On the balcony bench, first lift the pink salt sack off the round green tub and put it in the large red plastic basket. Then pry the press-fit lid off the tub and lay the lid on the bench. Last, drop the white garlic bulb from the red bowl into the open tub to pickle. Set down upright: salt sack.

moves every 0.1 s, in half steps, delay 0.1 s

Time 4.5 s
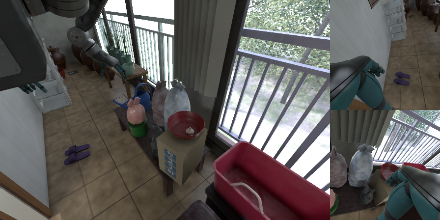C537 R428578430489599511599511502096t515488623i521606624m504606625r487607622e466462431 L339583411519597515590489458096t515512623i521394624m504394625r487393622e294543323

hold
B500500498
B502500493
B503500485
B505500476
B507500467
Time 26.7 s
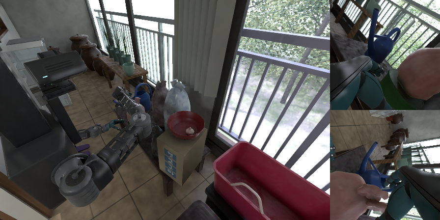C537 R427661498552575541438500579085t515497624i521596625m504598625r488598622e465621383 L396715486596528505506500400096t515512623i521394624m504394625r487393622e283680406

R507550505t500506500i500495500m500495500r500495500
R503528503t500506500i500496500m500495500r500495500
Rt500506500i500495500m500495500r500495500
Rt500506500i500495500m500495500r500495500
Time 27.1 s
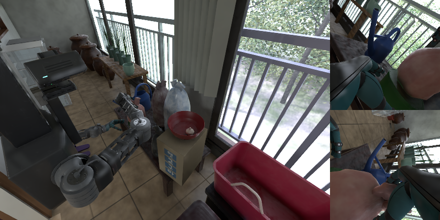C537 R428672499553574541438500579073t515504624i521590625m504592625r488592622e464628383 L396715486596528505506500400096t515512623i521394624m504394625r487393622e283680406

R502500501t500505500i500495500m500495500r500495500
Rt500505500i500495500m500495500r500495500
Rt500505500i500495500m500495500r500495500
Rt500504500i500495500m500495500r500495500
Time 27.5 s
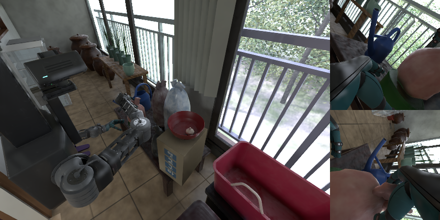C537 R429672499553574541438500579060t515510624i521584625m504586625r488586622e464628383 L396715486596528505506500400096t515512623i521394624m504394625r487393622e283680406

Rt500504500i500495500m500495500r500495500
Rt500504500i500495500m500495500r500495500
Rt500504500i500495500m500495500r500495500
Rt500503500i500495500m500495500r500495500
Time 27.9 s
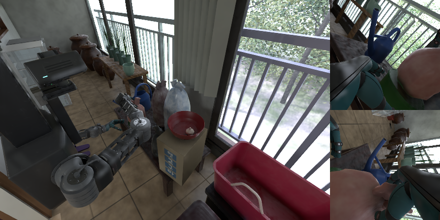C537 R429672499552574541438500579049t515515624i521578625m504580625r488580622e464628383 L396715486596528505506500400096t515512623i521394624m504394625r487393622e283680406

Rt500504500i500501500m500495500r500495500
Ri500501500m500495500r500495500
R501502498t500504500m500495500r500495500
Rt500499500m500495500r500495500
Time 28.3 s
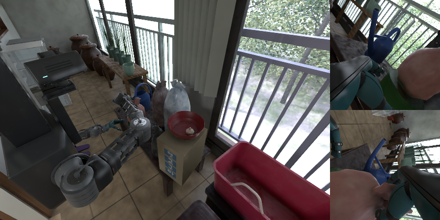C537 R429672499552574541438500579043t515518624i521578626m504574625r488574622e464628383 L396715486596528505506500400096t515512623i521394624m504394625r487393622e283680406

Rm500495500r500495500
Rm500495500r500495500
R500500500t500501500m500499500r500498500
Rt501513498i500493499m500497499
